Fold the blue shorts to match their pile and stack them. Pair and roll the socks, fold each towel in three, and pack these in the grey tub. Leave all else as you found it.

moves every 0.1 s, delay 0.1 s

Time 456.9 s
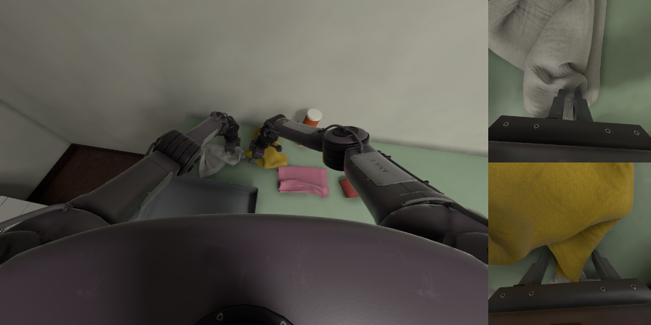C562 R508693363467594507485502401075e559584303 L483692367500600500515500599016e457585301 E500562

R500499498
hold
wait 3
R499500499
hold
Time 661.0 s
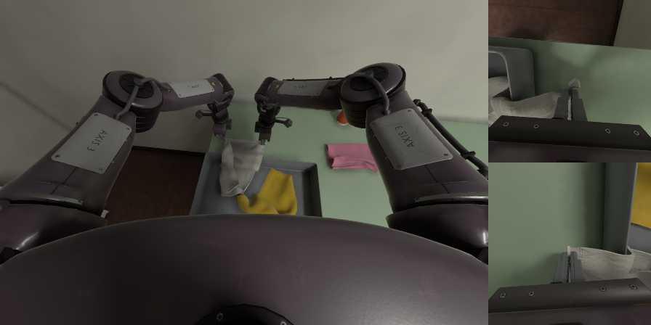C562 R521663362499600495487495401004e558554312 L474664368499600495513505599004e444557312 E500562

R501504499 L498505498
R501504499 L497505498
R501504499 L497504498e507512498
R501504499 L498504499
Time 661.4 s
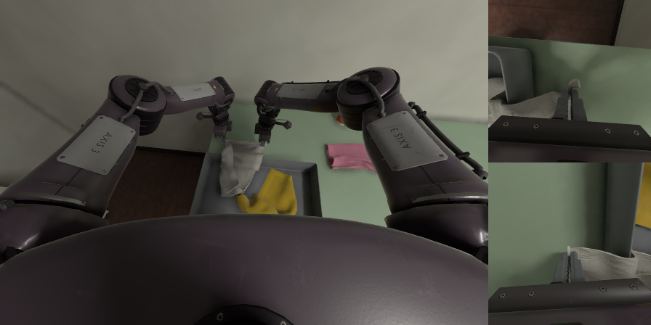C562 R521666362499600495487495401004e557556312 L474666368499600495513505599004e445560312 E500562

R501505499 L497505498
R502504499 L497505498
R502504498 L498505497
R502504498e495511499 L498505497
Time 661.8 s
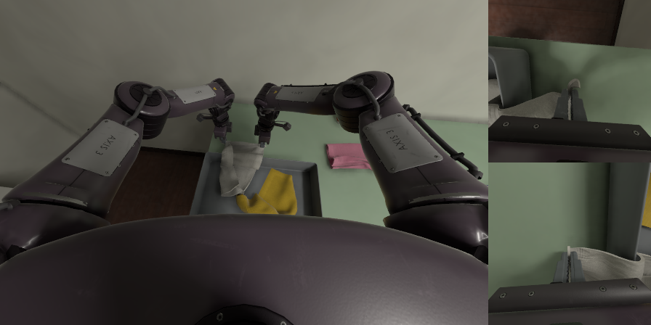C562 R521668362499600495487495401004e557557311 L474668368499600495513505599004e446562311 E500562

R501505499e493511498 L497505498
R502505499e494510498 L497505498
R502504499 L497505497
R502504498 L498504497
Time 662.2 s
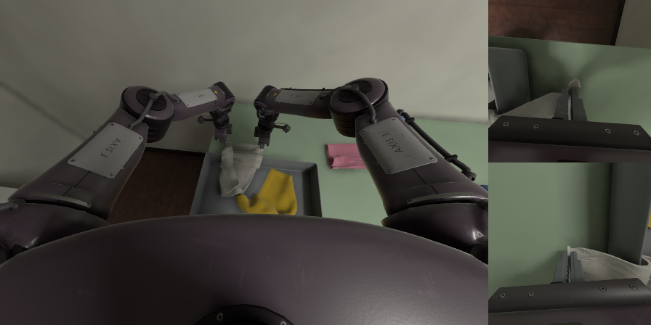C562 R521671361499600495487495401004e556561311 L474671368499600495513505599004e447564311 E500562

R501504498 L498504497
R501504499 L497505497
R502504499 L497505498
R502505498 L498504498
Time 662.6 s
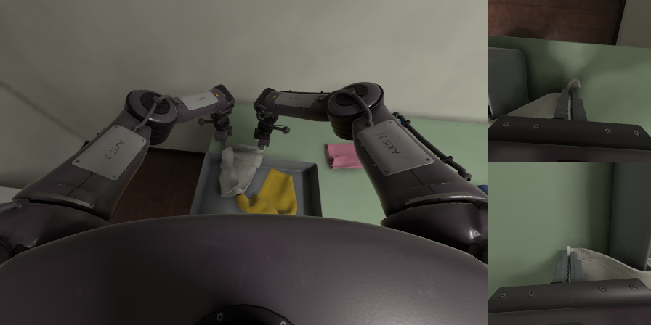C562 R521673361499600495487495401004e555562311 L474674368499600495513505599004e449566310 E500562

R502505498 L498504497
R501504499 L497504497
R501504499 L497504497
R501504498 L497504497
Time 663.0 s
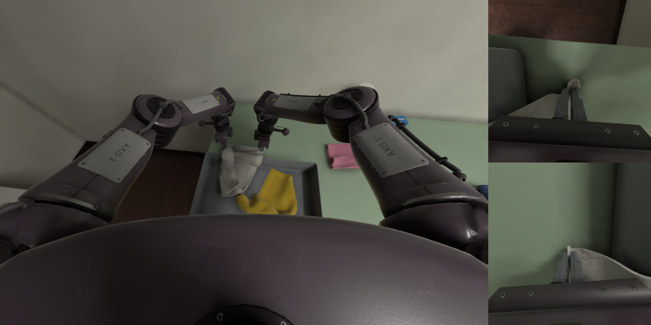C562 R521676361499600495487495401004e554564310 L474676368499600495513505599004e450568309 E500562

R502504498 L497505496
R502504498 L498505496
hold
hold
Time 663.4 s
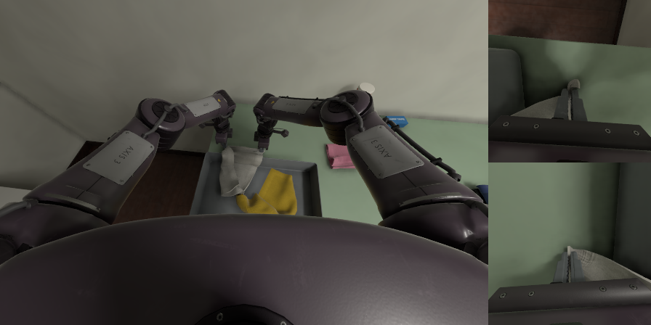C562 R521678361499600495487495401004e553566310 L474677368499600495513505599004e452570309 E500562

hold
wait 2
R502499499500500499523
hold
hold
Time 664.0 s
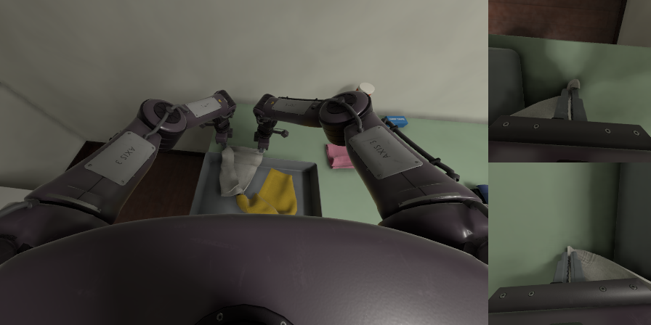C562 R521678361499600495487495401004e553566310 L474677368499600495513505599004e452570309 E500562

hold
R500498500
hold
hold
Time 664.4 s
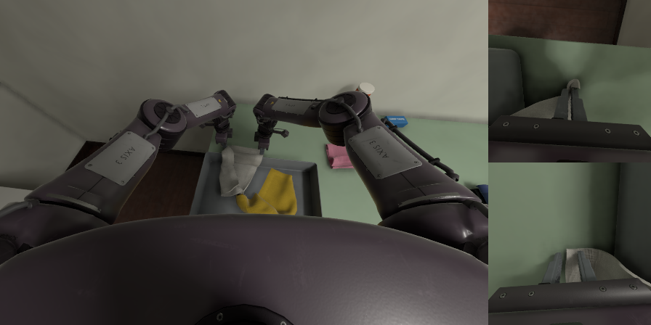C562 R521678361500600495487495401027e552566310 L473677368499600495513505599004e452570309 E500562

hold
hold
R500499498
hold
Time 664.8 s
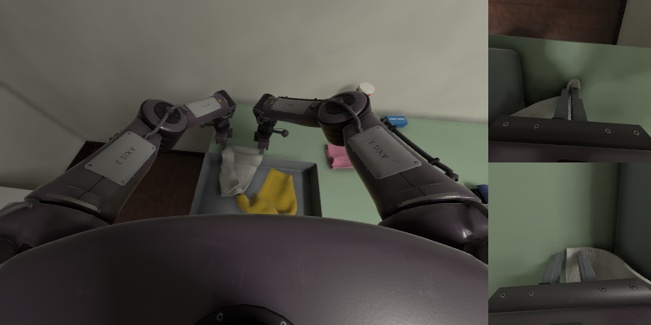C562 R521678361500600495487495401027e552566310 L474677368499600495513505599004e452570309 E500562

hold
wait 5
R500496505
R500491510501500501500
R500478505e504493503
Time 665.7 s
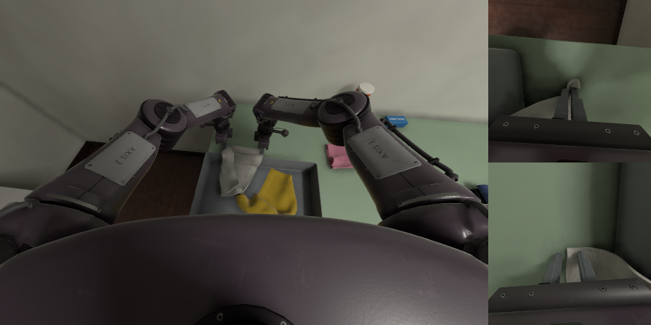C562 R521677363500600495487495401027e551566310 L473677368499600495513505599004e452570309 E500562

R502466498500500500500
R503460495
R502458492
R501455490501500500500
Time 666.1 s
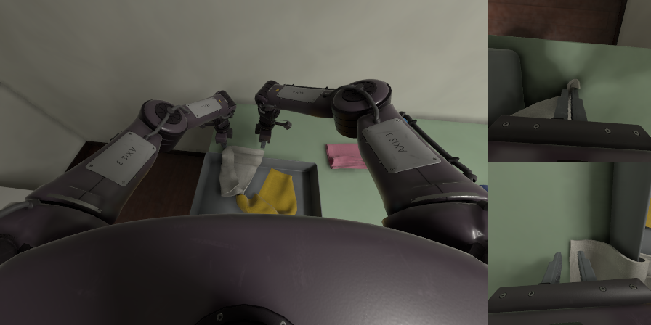C562 R522663363499600496487495401027e561556312 L473678368499600495513505599004e452570309 E500562

R500455489503500499500
R499460487503500499500e518473498
R498468484502500500500e514476497
R498481481501500500500e510484497
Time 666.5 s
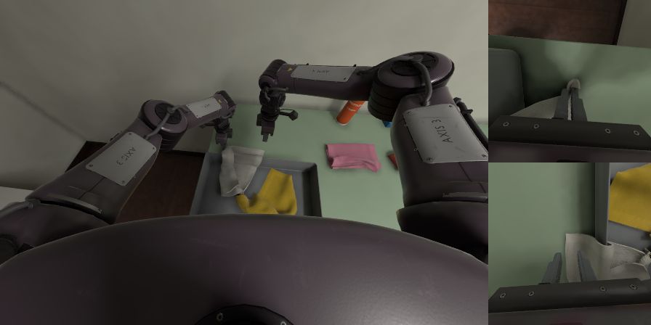C562 R522644358500600500487500401027e571543310 L473678368499600495513505599004e452570309 E500562

R497492478e510494497
R495499472
R493501465
R491501460
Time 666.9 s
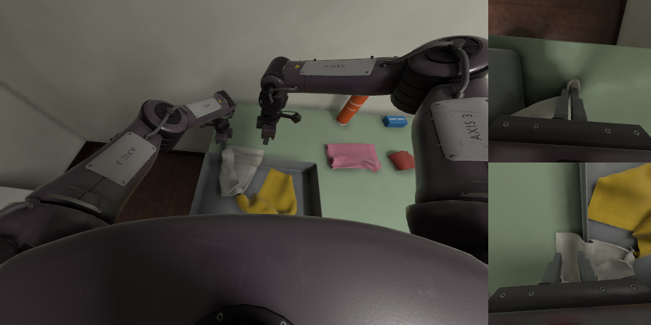C562 R520641347500600501487501401027e577542309 L473678368499600495513505599004e452570309 E500562

R490502457
R489503456
R489504457e500503500
R489504462e498503501
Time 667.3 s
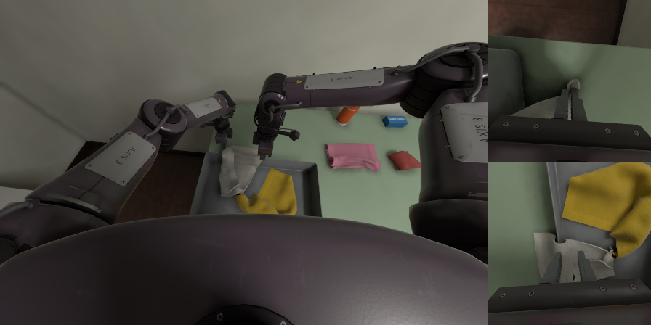C562 R516642329500600501487501401027e580543308 L473678368499600495513505599004e452570309 E500562

R489505467e496506502
R488511471e491509504
R488518475
R487527478
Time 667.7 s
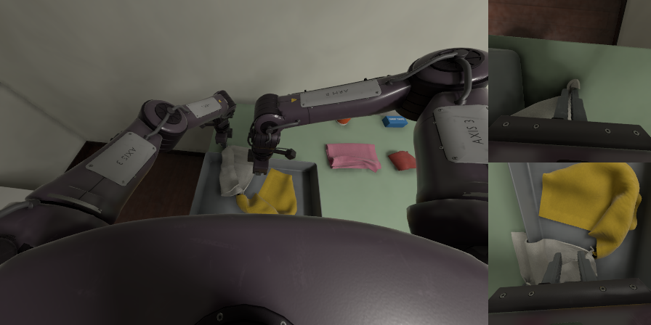C562 R511647315500600501487500401027e577548309 L473678368499600495513505599004e453571309 E500562

R485531480
R487526485e486524502
R491519491
R496509496
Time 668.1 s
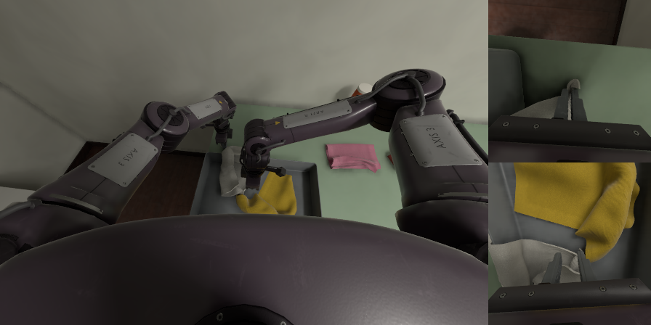C562 R506658308500600500487500401027e571557310 L473678368499600495513505599004e452570309 E500562

R499502498
hold
hold
hold
R494500494500500500482
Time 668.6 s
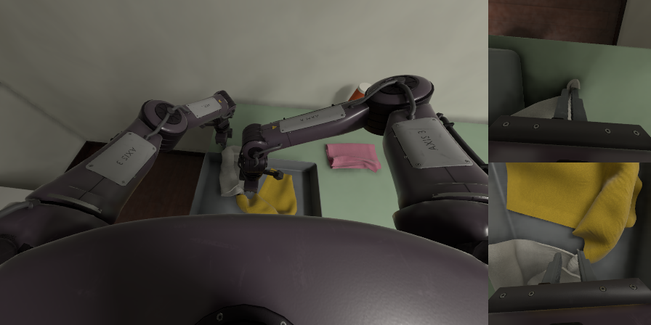C562 R505660307500600500487500401027e571557310 L473678368499600495513505599004e452570309 E500562

R488501488
R484504484
R482507483
R483511485
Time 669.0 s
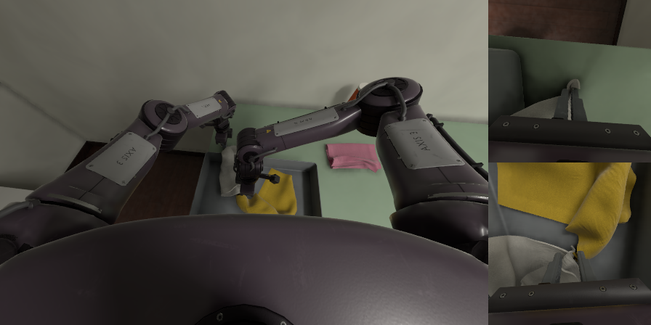C562 R500661302500600500487500401023e564560311 L473678368499600495513505599004e452570309 E500562

R486513489
R491513493
R495511496
R498507498
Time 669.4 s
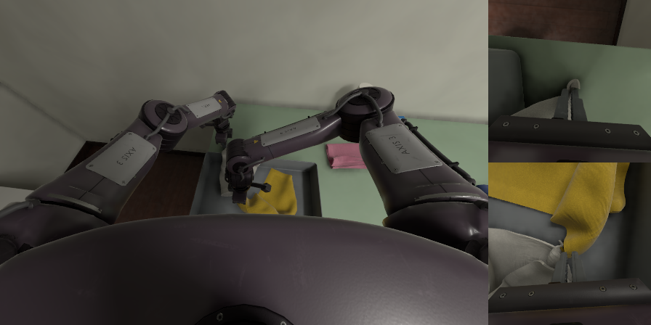C562 R495667298500600500487500401007e559565311 L474678368499600495513505599004e452570309 E500562

R499502499
hold
hold
R500501499
R500503499
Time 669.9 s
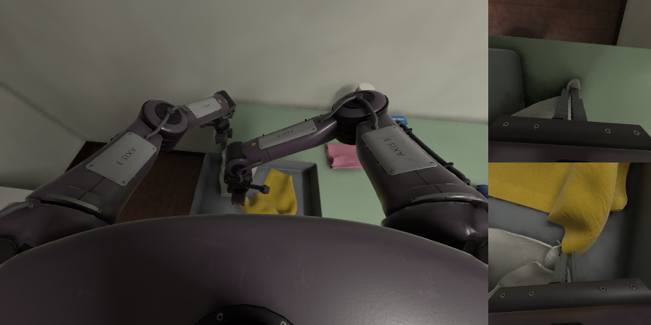C562 R494668298500600500487500401007e559565311 L473678368499600495513505599004e452570309 E500562

R500505499500500499500
R500505499
R500505499
R500505500
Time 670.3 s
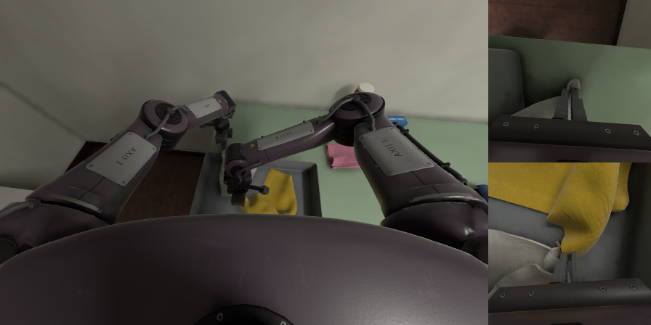C562 R495670298501600500487500401007e558567310 L473678368499600495513505599004e452570309 E500562

R500505500
R500505499
R500505499500500500497
R500506499
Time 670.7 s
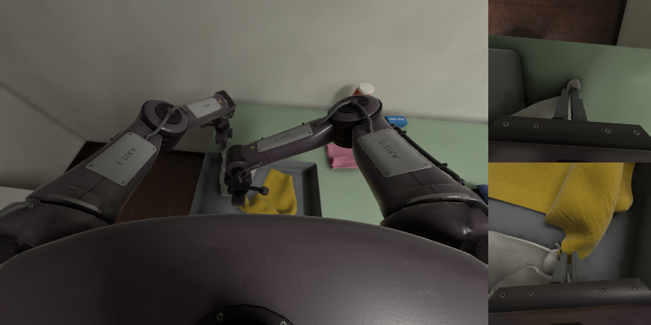C562 R495673298500600500487500401007e558568310 L473678368499600495513505599004e452570309 E500562

R500506499
R500505499500500500505
R500505499
R500505499e498500500
